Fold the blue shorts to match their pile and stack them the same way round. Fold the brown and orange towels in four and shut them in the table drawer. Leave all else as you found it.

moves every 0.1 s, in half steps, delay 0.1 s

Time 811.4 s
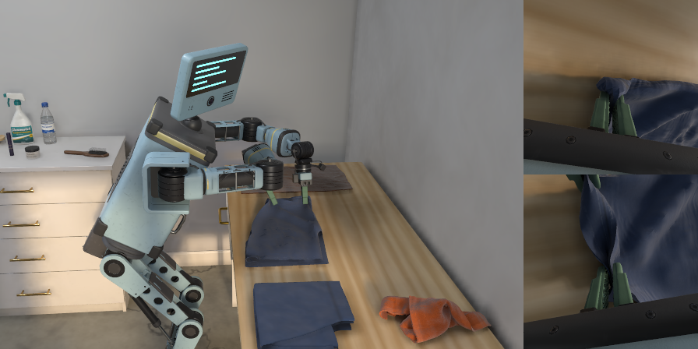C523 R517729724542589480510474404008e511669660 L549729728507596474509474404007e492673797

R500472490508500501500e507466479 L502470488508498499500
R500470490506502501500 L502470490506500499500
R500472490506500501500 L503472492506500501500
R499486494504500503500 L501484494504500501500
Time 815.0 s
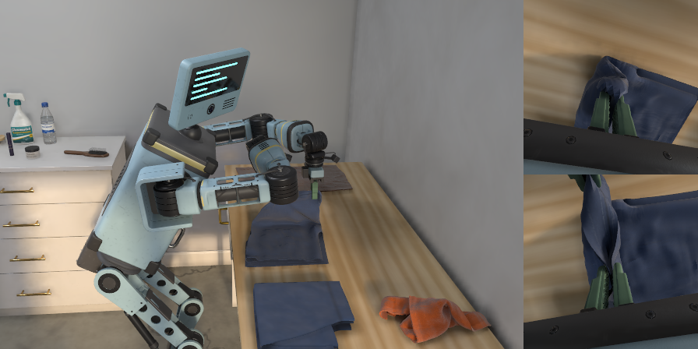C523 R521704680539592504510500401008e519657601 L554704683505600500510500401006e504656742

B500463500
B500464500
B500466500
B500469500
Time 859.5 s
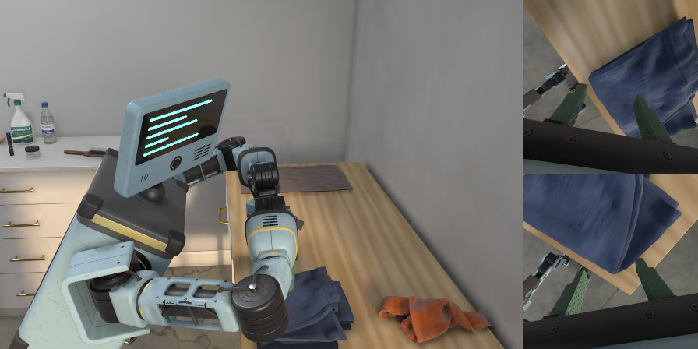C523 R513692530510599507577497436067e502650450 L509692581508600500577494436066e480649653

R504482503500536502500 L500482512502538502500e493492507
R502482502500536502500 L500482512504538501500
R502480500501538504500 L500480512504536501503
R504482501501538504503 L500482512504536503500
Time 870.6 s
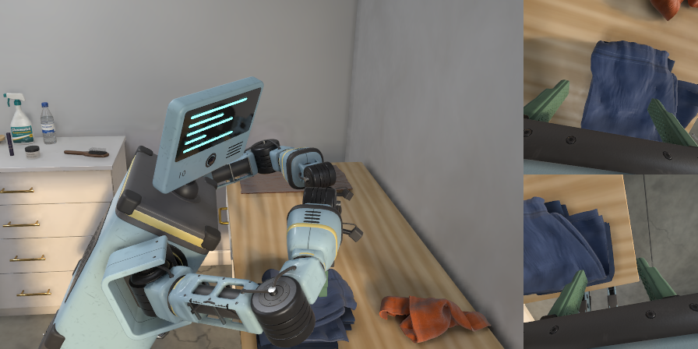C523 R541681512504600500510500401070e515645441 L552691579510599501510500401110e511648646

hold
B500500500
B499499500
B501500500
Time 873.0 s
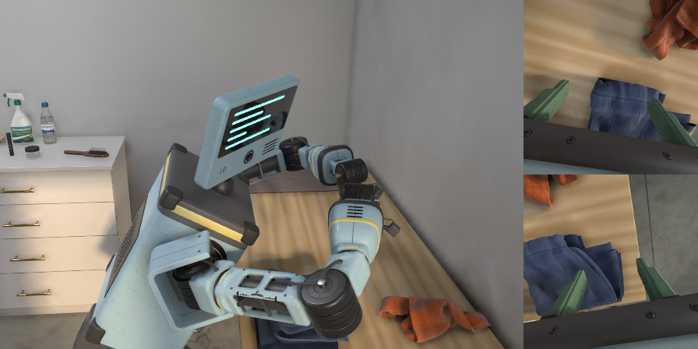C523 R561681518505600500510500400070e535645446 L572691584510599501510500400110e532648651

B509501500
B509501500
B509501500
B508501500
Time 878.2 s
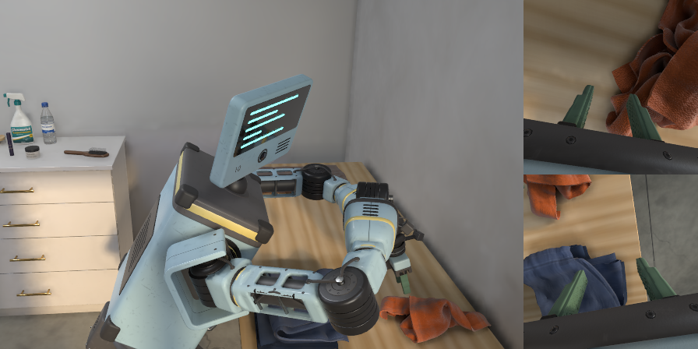C523 R568681519505600500510500400070e543645448 L612725573532595502510499401047e547667633

L532528503497500506500
L530528503497500506500
L522526499497500504500
L513526496
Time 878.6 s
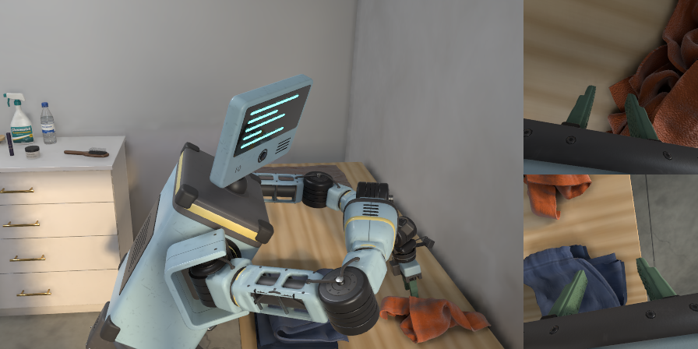C523 R568681519505600500510500400070e543645448 L618731574527596500510497401042e548671627

L507524493
L505524495
L504518499
L502512500
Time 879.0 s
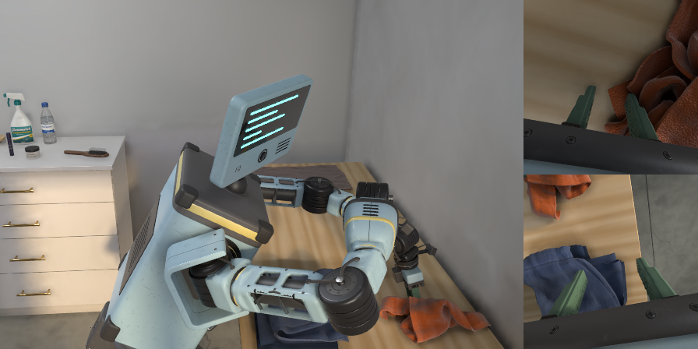C523 R568681519505600500510500400070e543645448 L619736573528596500510497401042e548674624

L500508500
L500510500
hold
hold
L500508500498500500500
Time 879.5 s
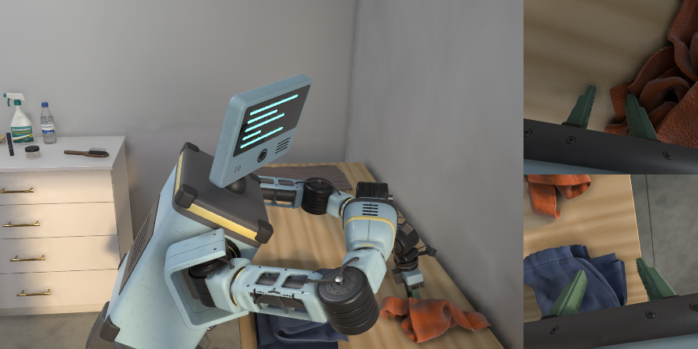C523 R568681519505600500510500400070e543645448 L620736573528596500510497401042e548674625

L500506500496500499492
L501506496496500501500
L501506494496498501492
L501506492
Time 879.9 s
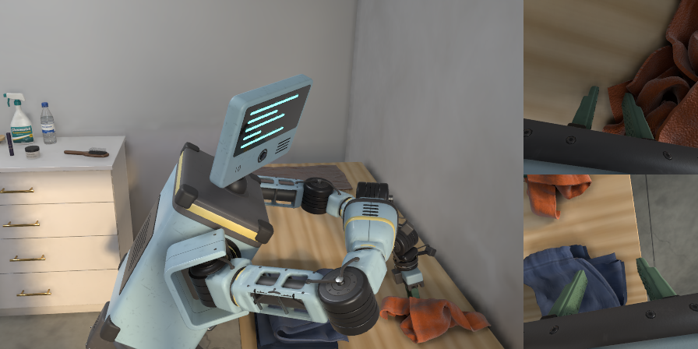C523 R568681519505600500510500400070e543645448 L620736572528596496510493401027e548675625

L501506492498500500492
L502506490496500499500
L501506492494500499491
L500506490492500501500
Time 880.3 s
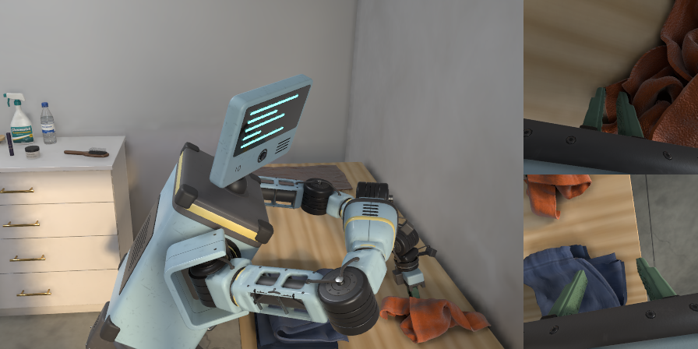C523 R568681519505600501510500400070e543645448 L620736570529596493510490401011e548675625

L499506494490500500495
L499506494492500499500
L501506496494500499500
hold
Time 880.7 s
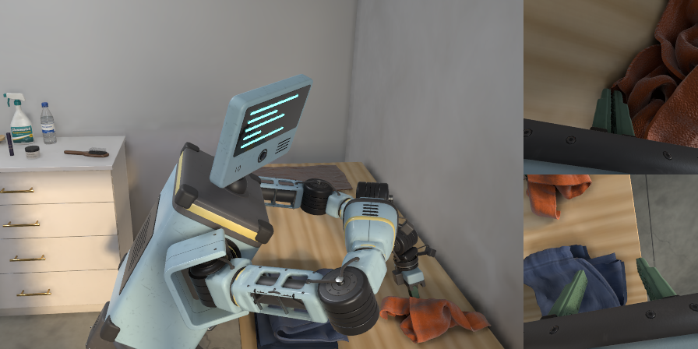C523 R568681519505600500510500400070e543645448 L620736569530595488510484402003e547676627

hold
hold
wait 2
L498498500506500501500
L498490502512500502500
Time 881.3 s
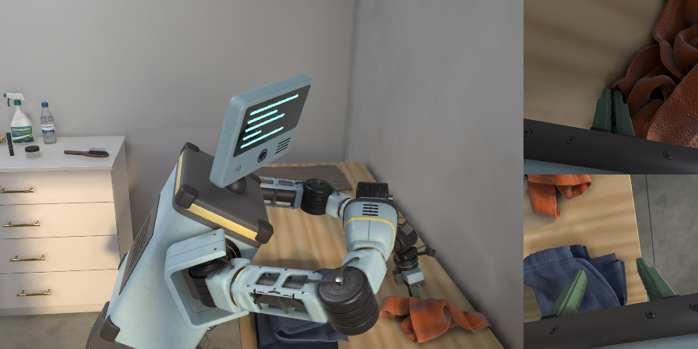C523 R568681519505600500510500400070e543645448 L620736569530595488510485402003e547676627

L497484504516500502500
L497480504516500502500
L497480504516500502500
L497478506514500502500
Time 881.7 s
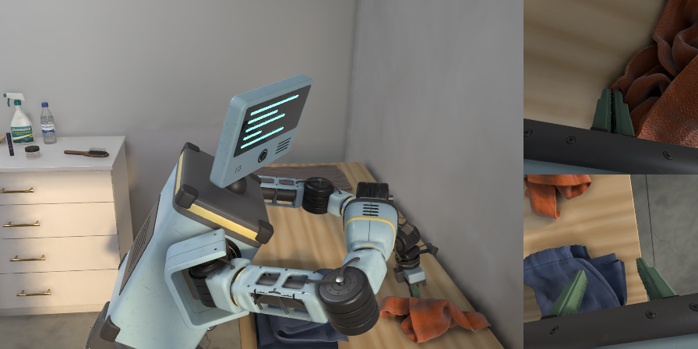C523 R568681519505600500510500400070e543645448 L620732569528596499510496401003e548672622

L492472513508500501500
L487466520
L486462524
L484462524
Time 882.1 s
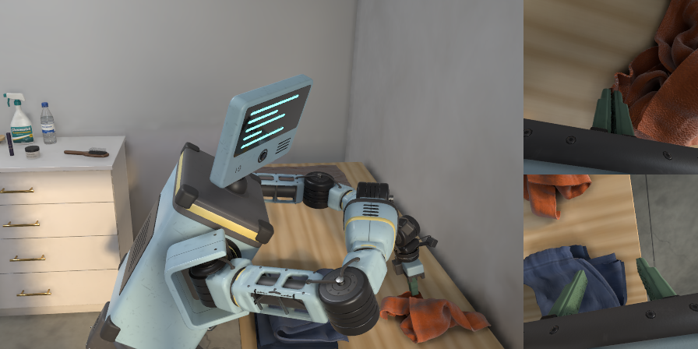C523 R568681519505600501510500400070e543645448 L617725573528596502510500401003e548668626

L484462524
L486464522
L492478515
hold
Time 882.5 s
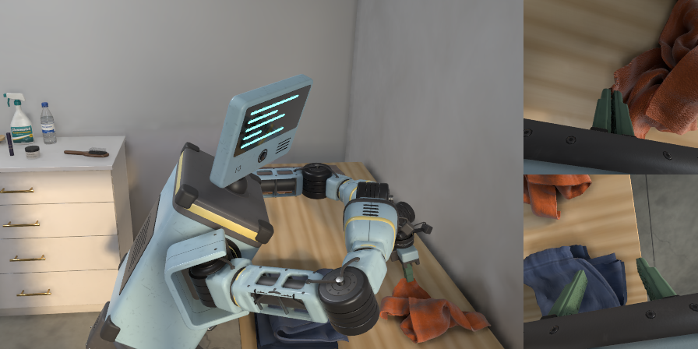C523 R568681519505600501510500400070e543645448 L614718578528596502510500401003e547664633

hold
hold
L500500500
L500496502
L498470512501500496500
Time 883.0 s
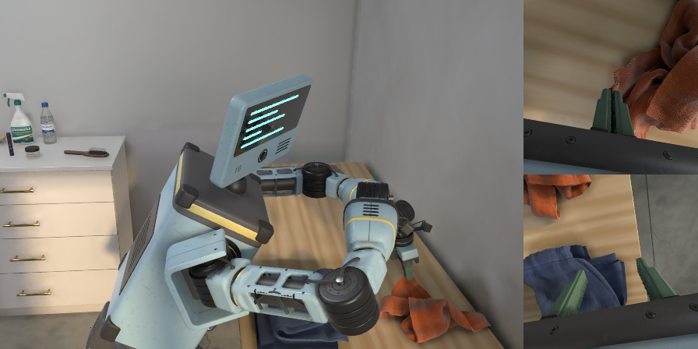C523 R568681519505600501510500400070e543645448 L614718577527596502510500401003e547664633

L496444524501500492500
L495430532502500490500
L493432531501500492500
L495432530501500492500
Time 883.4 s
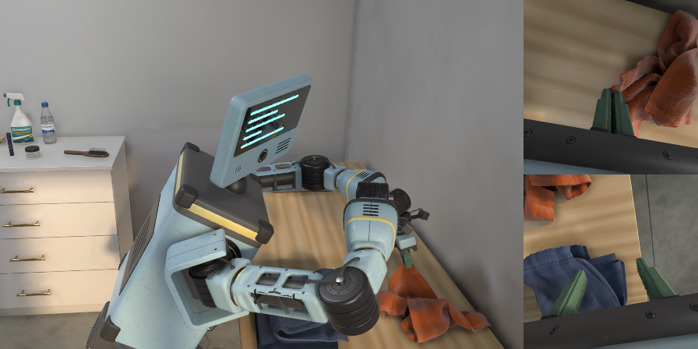C523 R568681519505600501510500400070e543645448 L613706583533594503510500401003e545657640

L495430530501500492500
L495430530502500490500
L495432530502500490500
L495432530501500492500
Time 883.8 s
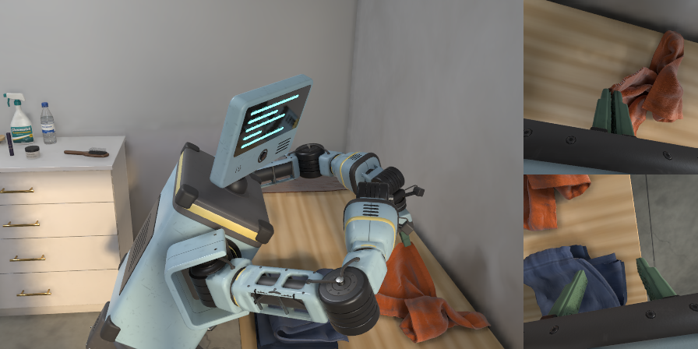C523 R568681519505600501510500400070e543645448 L612691589539592504510500401003e542649647

L495432530501500492500
L493432529502500490500
L489432529502500488500
L487430530502500486500e475462529
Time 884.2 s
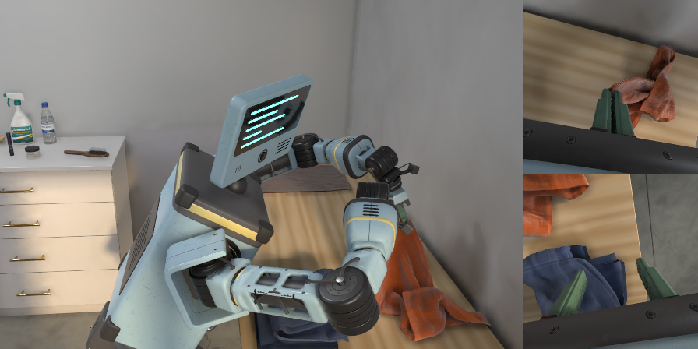C523 R568681519505600501510500400070e543645448 L611677595546589504510500401003e538643653

L487430530502500486500
L487432528502500488500
L487432528502500488500
L487432528502500486500
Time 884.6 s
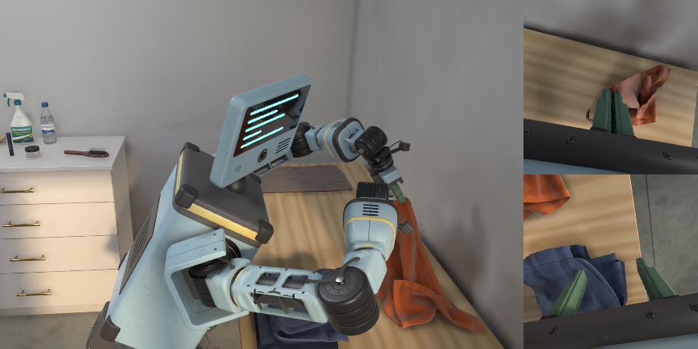C523 R568681519505600501510500400070e543645448 L608661602554584505510500400003e533636658

L489430531502500486500
L487430530502500488500
L487432530502500488500
L487432528500498486500
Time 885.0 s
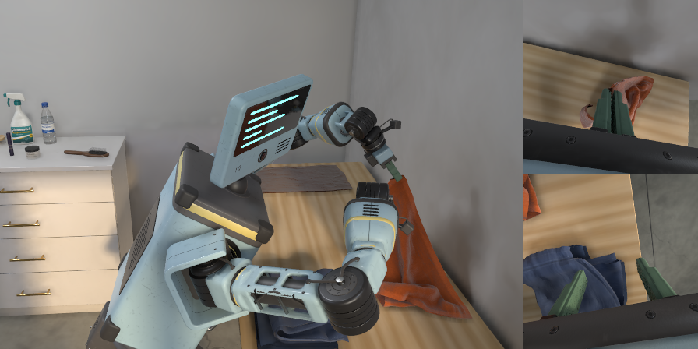C523 R568681519505600501510500400070e543645448 L605646608562578506510500400003e527631663

L489432529500498486500
L488432526502500486500
L488434522502500486500
L489434520502500486500
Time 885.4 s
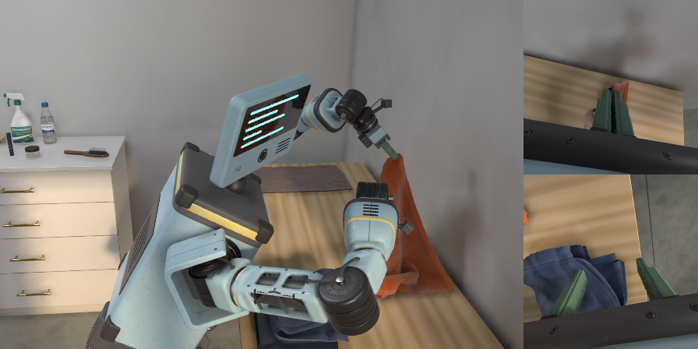C523 R568681519505600501510500400070e543645448 L602632614570571507510500401003e523627666

L490436523502500486500
L488436522502500488500
L488436522502500488500
L489434520500500486500
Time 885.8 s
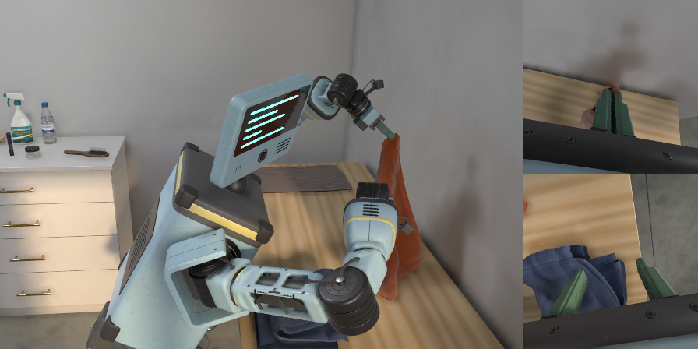C523 R568681519505600501510500400070e543645448 L600618619576564508510500401003e519623667

L489434520500500486500
L488434522502500486500e492492501
L488434522502500486500
L490436523502500486500
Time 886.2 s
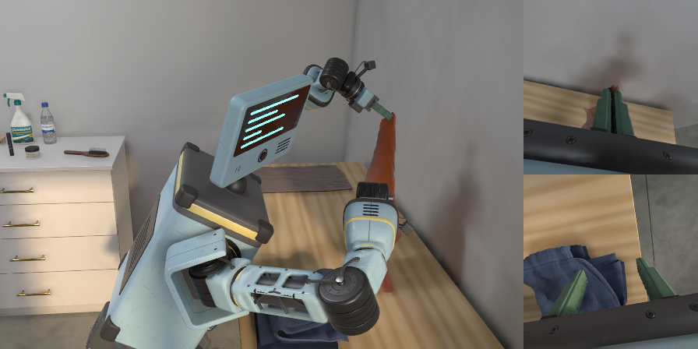C523 R568681519505600500510500400070e543646448 L597603624582556508510500401003e516621668

L489438520502500486500
L492462513e498496498
L497488504
hold
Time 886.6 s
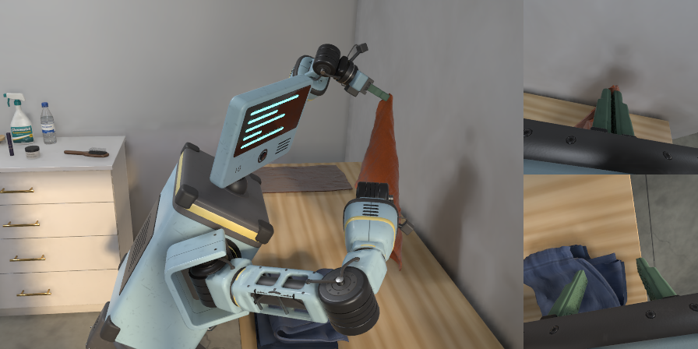C523 R568681519505600500510500400070e543646448 L595593627586550509510500401003e515619667

hold
hold
hold
B498503500
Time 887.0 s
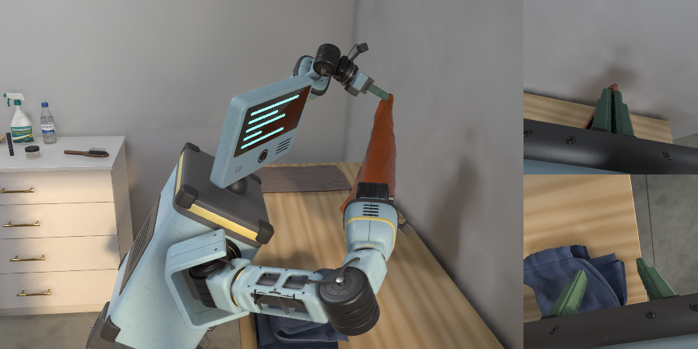C523 R568681519505600500510500400070e543646448 L595593627586550509510500401003e515619667

B495507500
B492511500
B490515500
B487520500
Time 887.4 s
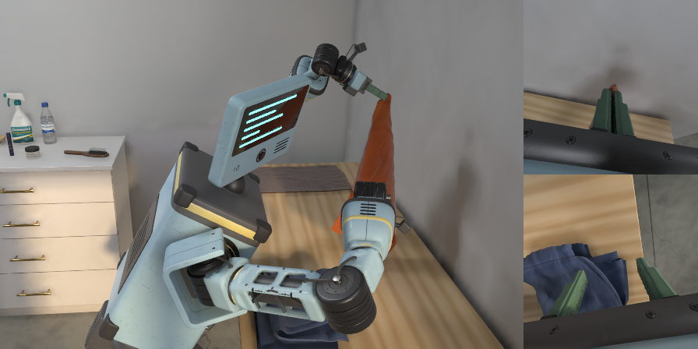C523 R566681522505600501510500400070e540646452 L593593630586550509510500401003e512619671

B484524500
B482527501
B480529501
B478532500
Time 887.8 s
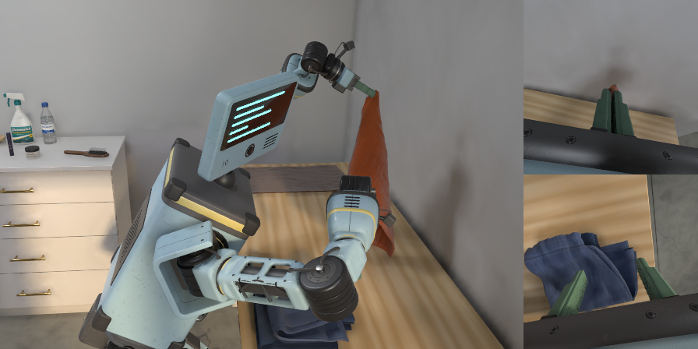C523 R558681532505600501510500400070e531646463 L584593640586550509510500401003e503619682

B476534500
B475536500
B475537500
B475538500
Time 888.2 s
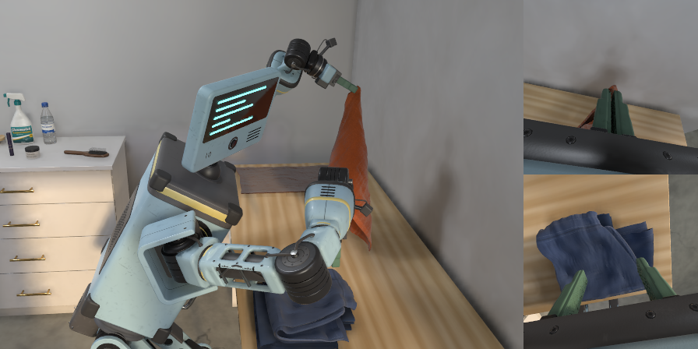C523 R545681546505600501510500400070e519646477 L572593654586550509510500401003e491619696

B474538501
B475537501
B476536500
B476535500
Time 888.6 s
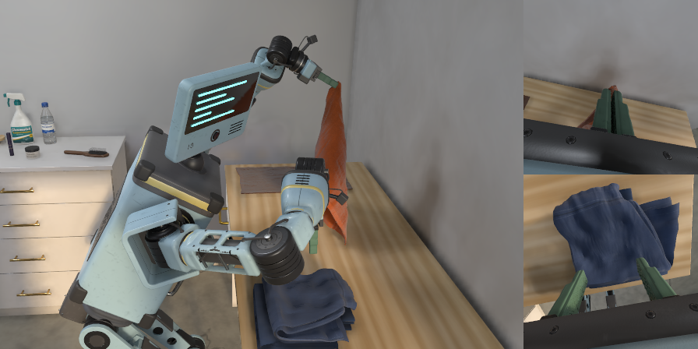C523 R533681562505600500510500401070e506646492 L559593670586550509511500401003e478619712

B477533500
B479530501
B482527500
B484524500
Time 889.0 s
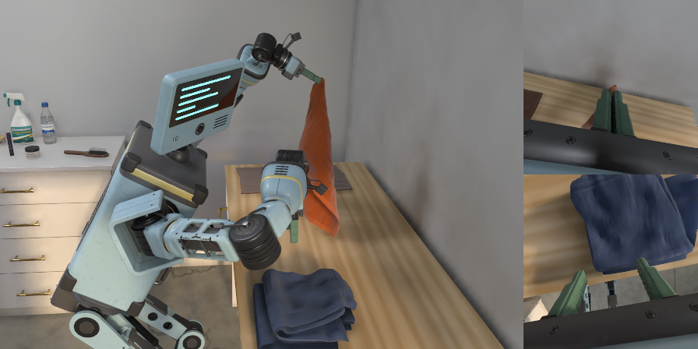C523 R522681575505600500510500401070e496646505 L548593683586550509511500401003e467619724

B486520500
B489517501
B492513500
B494508500
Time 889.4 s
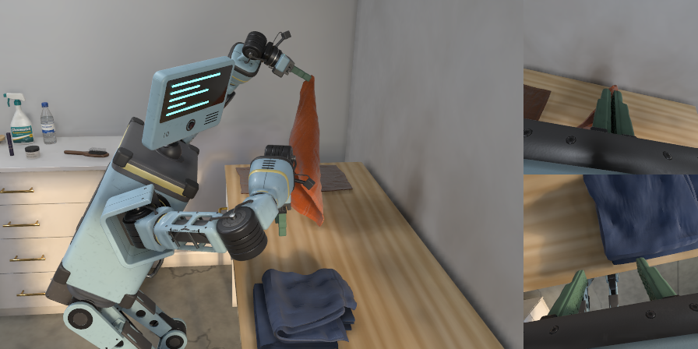C523 R515681583505600500510500401070e490646512 L542593691586550509511500401003e461619731

hold
hold
hold
L502500500
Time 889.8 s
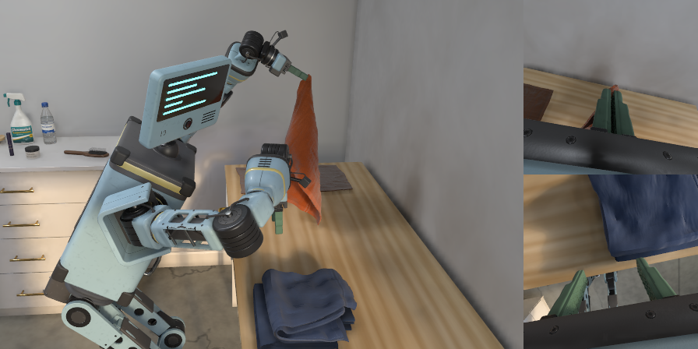C523 R514681584505600501510500401070e489646512 L541593692586550509511500401003e461619732

hold
hold
hold
hold
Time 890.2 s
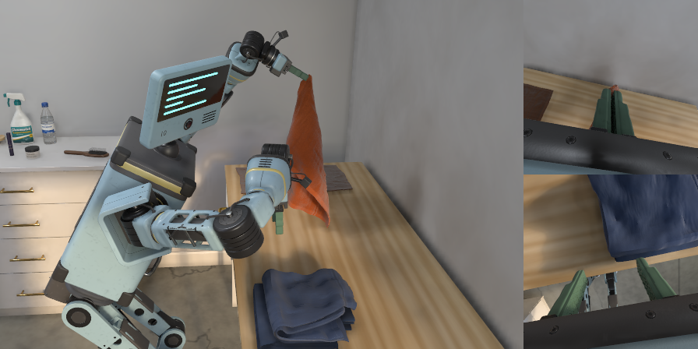C523 R514681584505600501510500401070e489646512 L541593692586550509511500401003e461619732

hold
hold
hold
hold
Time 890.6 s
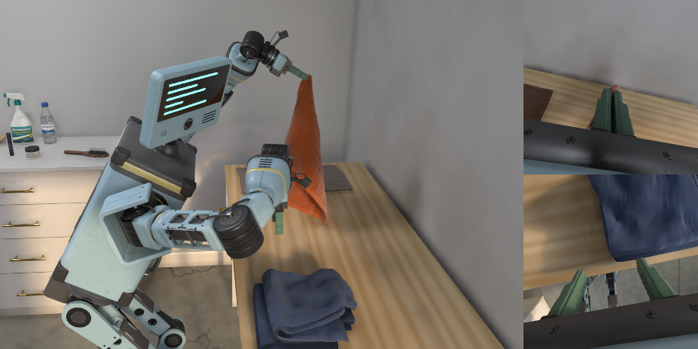C523 R514681584505600501510500401070e489646512 L541593692586550509511500401003e461619732

hold
hold
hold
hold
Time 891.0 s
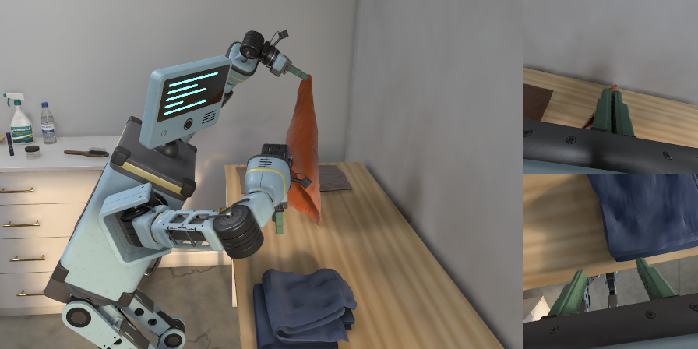C523 R514681584505600501510500401070e489646512 L541593692586550509511500401003e461619732

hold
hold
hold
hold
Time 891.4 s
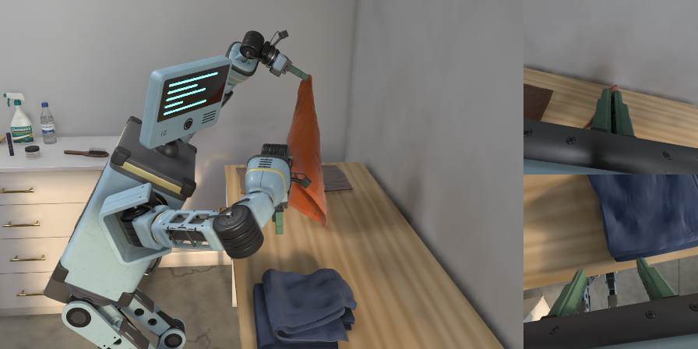C523 R514681584505600501510500401070e489646512 L541593692586550509511500401003e461619732

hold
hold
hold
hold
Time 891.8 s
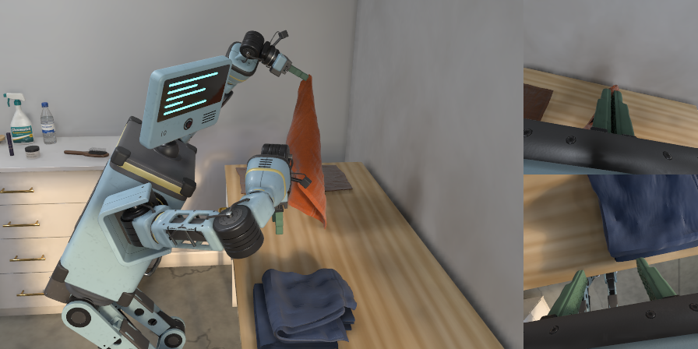C523 R514681584505600501510500401070e489646512 L541593692586550509511500401003e461619732

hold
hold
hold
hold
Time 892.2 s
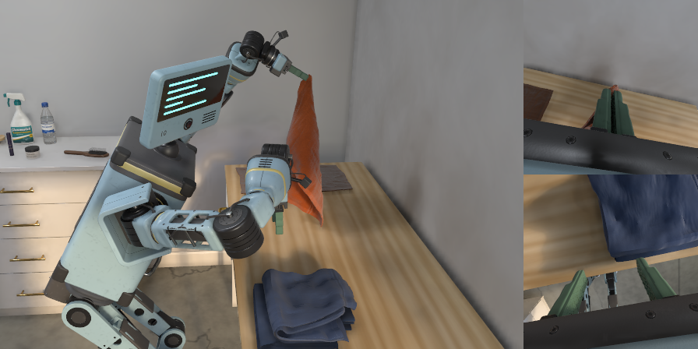C523 R514681584505600501510500401070e489646512 L541593692586550509511500401003e461619732

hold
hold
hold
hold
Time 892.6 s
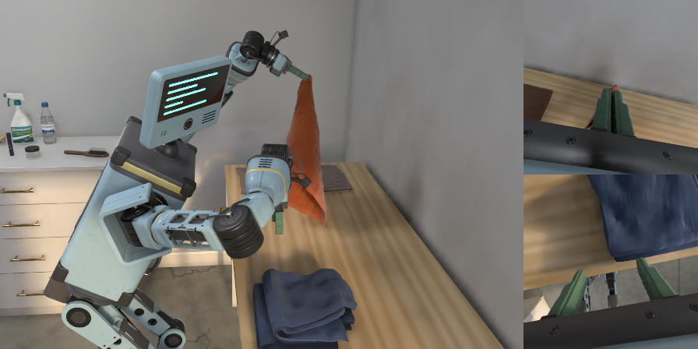C523 R514681584505600501510500401070e489646512 L541593692586550509511500401003e461619732

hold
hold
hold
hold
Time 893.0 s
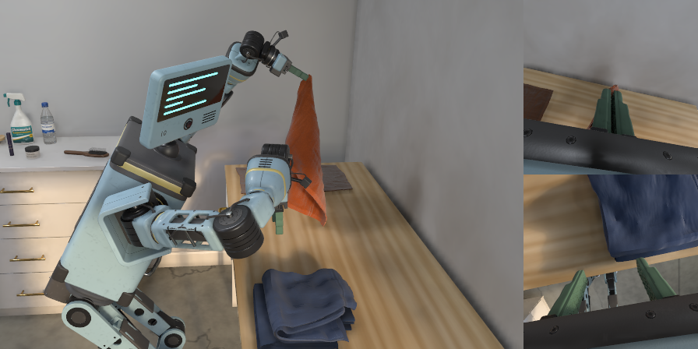C523 R514681584505600501510500401070e489646512 L541593692586550509511500401003e461619732

R501504516502496490500 L506498501490494498500
R501508535505494481500 L512498502482490497500
R501508543506492477500 L514500500478488497500
R502508541506492477497 L514498500478486497500
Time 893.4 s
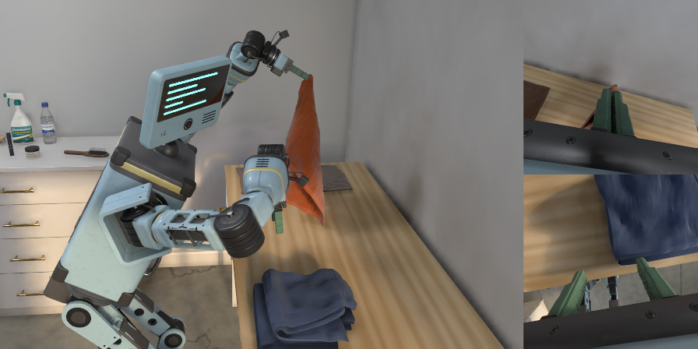C523 R514682589514599503513501401070e491645514 L543593692586550509515492402003e462619731

R502508541505492479500 L514498500478486497500
R502508541505492479500 L514498502478488499500
R502508539506492477500 L516498502476488498500
R502508541506492477500 L516498502476486496500
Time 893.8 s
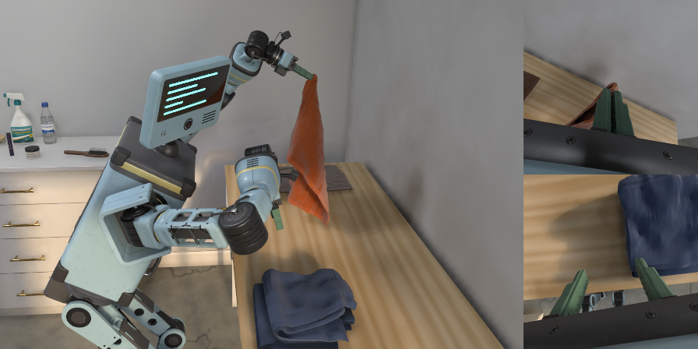C523 R515684597530595508519502402067e493645518 L546593692586550509525475406003e463620729

R502508541506492477500 L514498500478486497500
R502508539506492477496e509496518 L512498500478488497500
R502508539506492477500e509494520 L514498502478488497500
R502508541503492478496 L514498502478488497500
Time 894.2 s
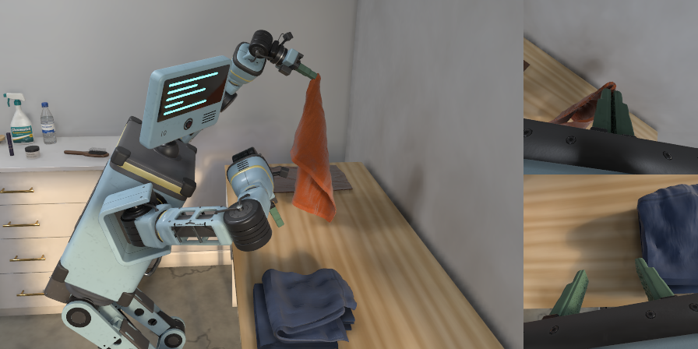C523 R515685606545588514526502403063e495645522 L549593692586550509532459415003e465620728

R502508541505490479500 L514498502478486497500
R502510541506490477500 L514498500478486497500
R502508539506492477500 L514498500478488499500
R502508541506492477497 L514498500476488498500
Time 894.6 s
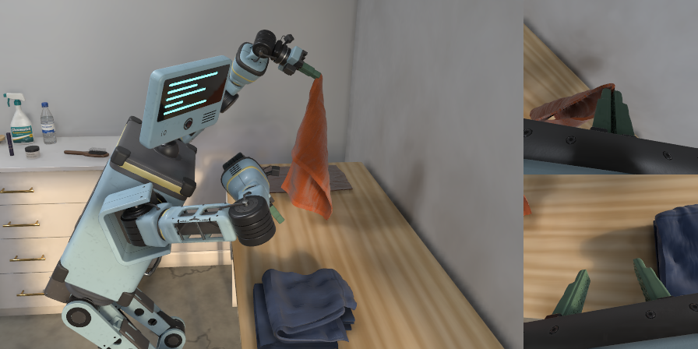C523 R515687615558578521532501405062e499646529 L552592693586550509539445426003e467620726

R502510541507492479500 L514498502476486496500
R500510538509492481500 L514498502478486497500
R498510536509492481500e510508528 L514498500478488497500
R498510536509492479500 L514498500478488497500
